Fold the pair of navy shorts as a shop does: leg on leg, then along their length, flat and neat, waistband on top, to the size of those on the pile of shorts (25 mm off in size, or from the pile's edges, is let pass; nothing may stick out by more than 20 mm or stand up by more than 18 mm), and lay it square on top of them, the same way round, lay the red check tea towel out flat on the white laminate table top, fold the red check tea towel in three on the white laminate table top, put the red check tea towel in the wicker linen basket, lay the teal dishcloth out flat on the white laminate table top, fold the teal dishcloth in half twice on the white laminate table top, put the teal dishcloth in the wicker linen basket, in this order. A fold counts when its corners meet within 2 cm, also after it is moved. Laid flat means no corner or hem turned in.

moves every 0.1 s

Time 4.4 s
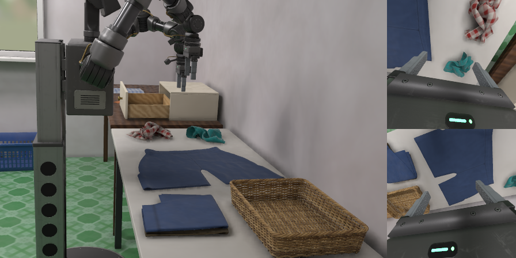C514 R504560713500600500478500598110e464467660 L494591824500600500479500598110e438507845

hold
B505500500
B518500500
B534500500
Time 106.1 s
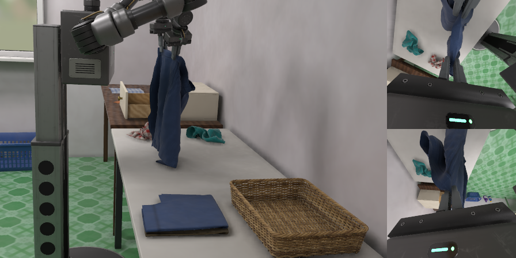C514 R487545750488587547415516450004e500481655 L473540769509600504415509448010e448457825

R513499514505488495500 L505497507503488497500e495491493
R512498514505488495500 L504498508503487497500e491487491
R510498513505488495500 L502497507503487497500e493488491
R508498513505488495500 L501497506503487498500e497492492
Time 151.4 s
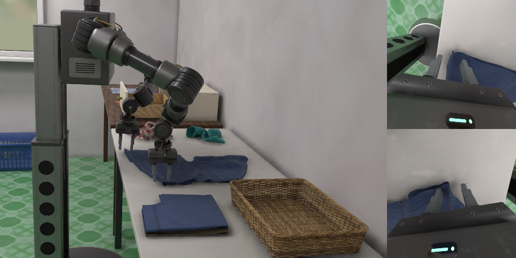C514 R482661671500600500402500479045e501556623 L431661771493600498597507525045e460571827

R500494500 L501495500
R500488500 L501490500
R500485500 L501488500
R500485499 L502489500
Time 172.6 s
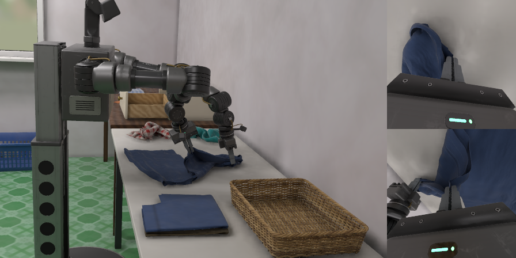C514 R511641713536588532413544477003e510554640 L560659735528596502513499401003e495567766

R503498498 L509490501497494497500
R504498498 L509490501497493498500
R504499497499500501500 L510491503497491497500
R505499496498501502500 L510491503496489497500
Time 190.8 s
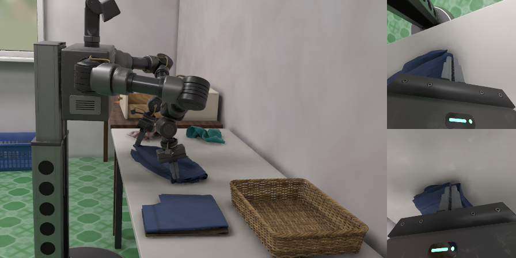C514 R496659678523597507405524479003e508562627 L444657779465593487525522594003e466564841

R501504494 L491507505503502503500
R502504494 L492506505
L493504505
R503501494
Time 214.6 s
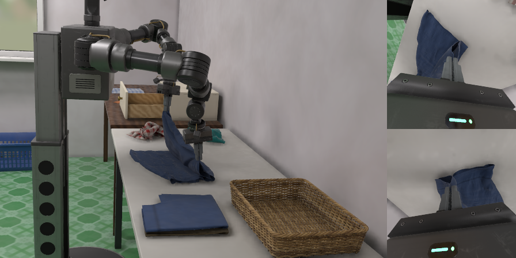C514 R519639682512598513403514479003e507540620 L478613785495599485575514564002e459519846

Re500499500 Le501498500
hold
hold
hold
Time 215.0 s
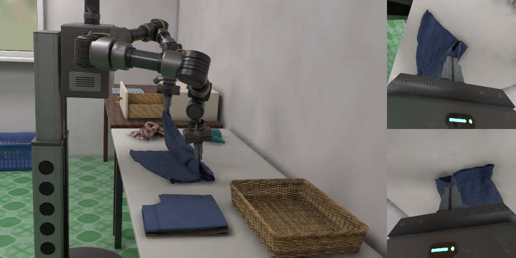C514 R519639682512598513403515479003e507540621 L478613785495599485575514564002e459519846

hold
hold
R498501499 L497502500500501500500
R497502499 L494505499500502500500
R496503499500500499500 L493507498500502500500
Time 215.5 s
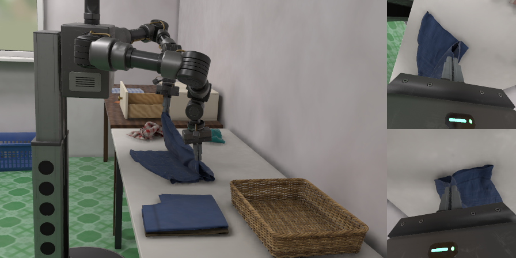C514 R518640682512598513403515479003e507541620 L477614785495599485576514563002e459520846

R495504499500500498500 L492508498501502500500
R494504499 L491509498501503500500
R494504499500500498500 L490510498500503499500
R494505499 L489511498500503499500
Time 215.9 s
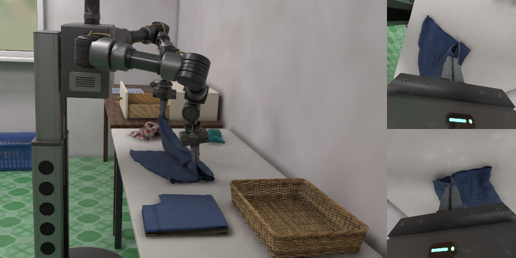C514 R515642682515598513404517479003e507542620 L473619784495599486579513560002e460522846

R493506499499501498500 L488512499500503500500
R493506499499501498500 L488512498500504500500
R493506499500500498500 L488513498501504500500
R493506498500500498500 L487514498501504500500
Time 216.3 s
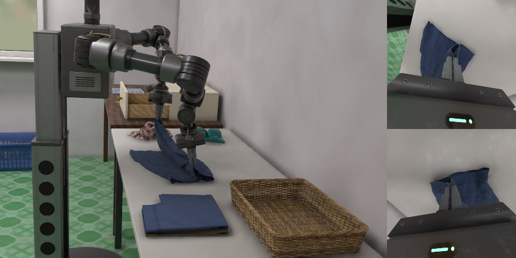C514 R513644682518598512404520480003e507545621 L468625783494599487582512556002e461527846

R492507497500500498500 L486515497501504500500
R492507498499500498500 L486515497500504500500
R492506499499500498500 L486515497500504500500
R492506499500500497500 L485515498500504500500
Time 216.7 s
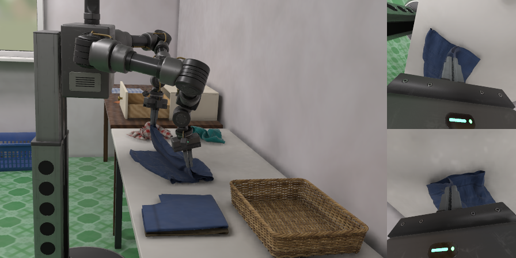C514 R509647681521597511405522480003e506548621 L462631782493599488585512551002e463533845

R492507499500501497500 L484515497500505500500e504512496
R492507498500501497500 L484515496500505500500
R492507498500500497500 L485515497501505500500
R492507498500500497500 L485516497500504500500
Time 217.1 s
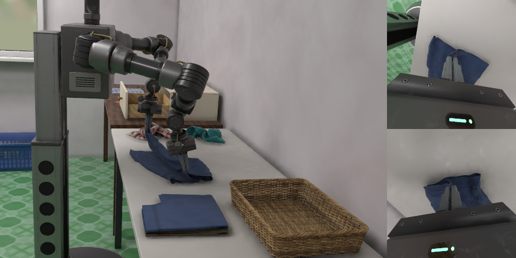C514 R506650680524596511406526480003e506551622 L456637781493599488588512545002e464539843

R493507499500500497500 L485516497500504500500e497523500
R492507499500500497500 L484516497500504500500e494527501
R492506499500500497500 L485515497500504500500
R492507499500500497500 L486515497500505499500
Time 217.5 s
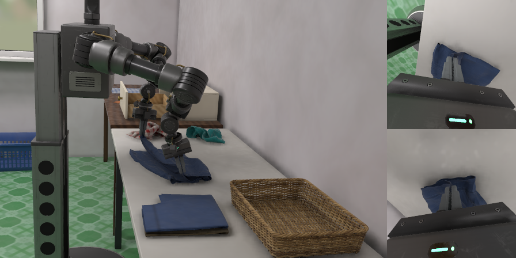C514 R503653680529595511407531480003e505555622 L449645780492599489591512539002e463549843

R494506499500500497500 L486514497500505499500
R494506499499500497500 L486514497500504500500
R493506499499500497500e501505508 L487513498500503500500
R493506499 L488512498500503500500
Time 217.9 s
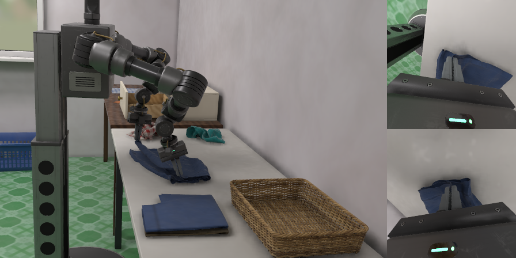C514 R500656679533594510408534480003e505558625 L443651779492599489593511534002e461556842

R494505499500500498500 L489512497500503500500
R495504499500501497500 L489511497500503500500
R495504498500501497500 L490510498500502500500
R495505498499500498500 L491509499500502500500
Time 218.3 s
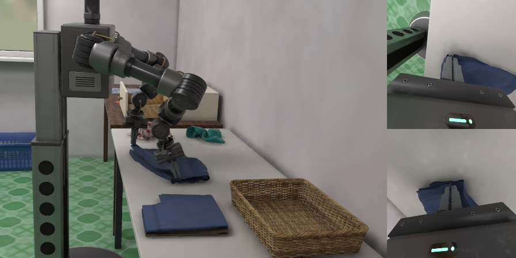C514 R498658679536593510409537481003e504561627 L439656777492599489595511531002e460562841

R495504499499500498500 L491509499500502500500
R496503500500500498500 L493508498
R496503500500500498500 L493507498500501500500
R497503499 L494505498500502500500
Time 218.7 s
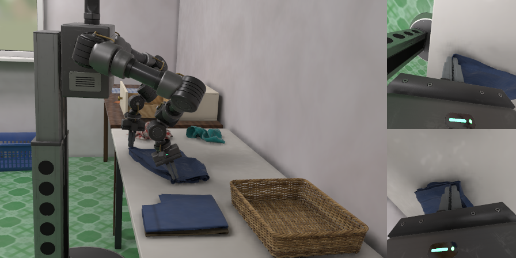C514 R496660679539592509410540480003e504563628 L436659777492599490595511529002e458566841

R497502499500500498500 L495505499
L497503500
hold
hold
hold
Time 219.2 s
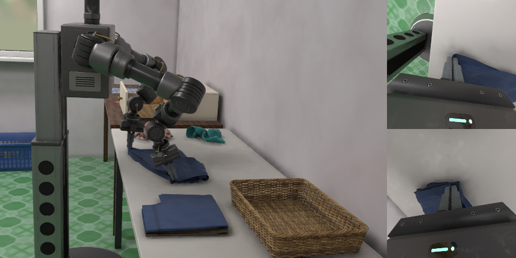C514 R495660679540591509411541480003e504565629 L435660777491599489595511528002e458568841

R499499499500500500510 L499499500500500500510
R497498499500500500523 L498499500500500500515
R496497499 L498499501
R496497499500500500534 L498499501500500500509
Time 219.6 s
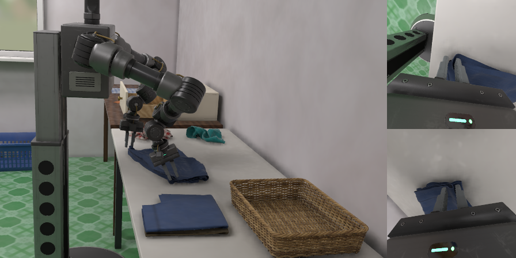C514 R494659678540591509411541481027e504565629 L434660777491599489595511528023e457568841

R496497499
R496497499 L498499501
R493498499499500502500 L497499504
R490499498499500504500 L497500507
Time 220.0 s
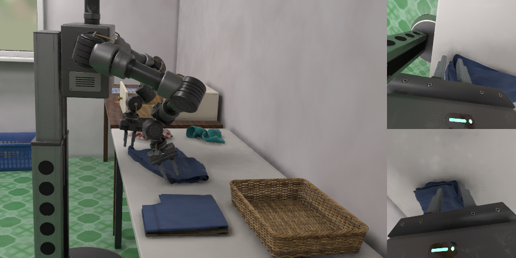C514 R492658678539592509410540480040e504564631 L434659778491599489595511528025e456567842

R488500497499500504500 L497500509
R487500496498500505500 L497499510
R486501497498500506500 L497497510
R487500497499500506500 L497497510
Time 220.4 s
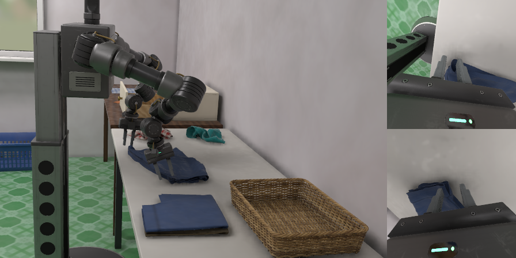C514 R486658677531595507407532480040e504564632 L432659782491599489595511528025e451566847

R487500497499500507500 L497497509
R488500497498500507500 L498496507500500500504
R492500498498500507500 L500495504500502500500
R495498499499500506503e502493498 L503493502500505500510
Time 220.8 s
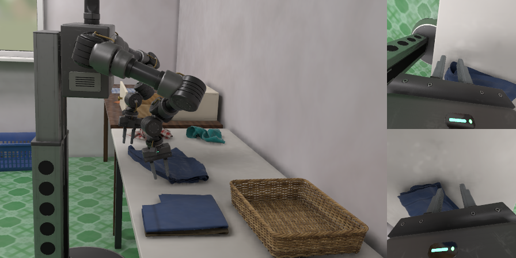C514 R482658676521598505405522479040e504563631 L432657785491599489596511526034e447563850

R499494497499501505500 L507491501500506501500
R500490494499500504505 L510488502500507501505
R501485492499500504500 L513486503499507501500e510481499
R501481490499500504500 L515484503499506501504e510479499
